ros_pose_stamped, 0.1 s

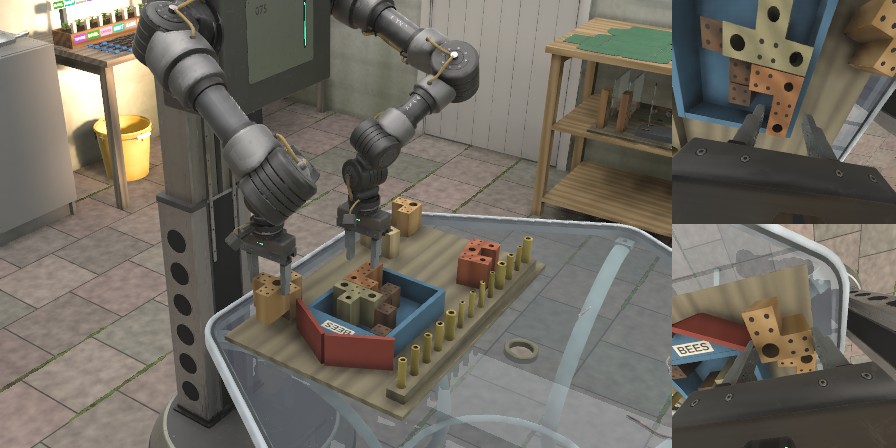R 226 -175 842, 0 1 -100, -100 -2 0, 71. L 328 23 843, 0 0 -100, -100 1 0, 53. Base. Camera 1184 -1312 1772, -50 72 -47, 82 57 1
right_pose: {position: {x: 0.2255, y: -0.1745, z: 0.8421}, orientation: {x: -0.714, y: 0.701, z: 0.003, w: 0.005}}
right_gripper: {position: 0.0706}
left_pose: {position: {x: 0.3275, y: 0.0229, z: 0.8427}, orientation: {x: 0.705, y: -0.709, z: 0.000, w: 0.000}}
left_gripper: {position: 0.0526}
base: {forward: 0.0000, left: 0.0000, turn_left: 0.000}

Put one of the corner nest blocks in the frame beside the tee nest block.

right_pose: {position: {x: 0.2368, y: -0.1684, z: 0.8799}, orientation: {x: -0.794, y: 0.608, z: 0.002, w: 0.001}}
right_gripper: {position: 0.0606}
left_pose: {position: {x: 0.3150, y: 0.0546, z: 0.8626}, orientation: {x: 0.764, y: -0.645, z: 0.000, w: 0.000}}
base: {forward: 0.0001, left: 0.0000, turn_left: 0.000}
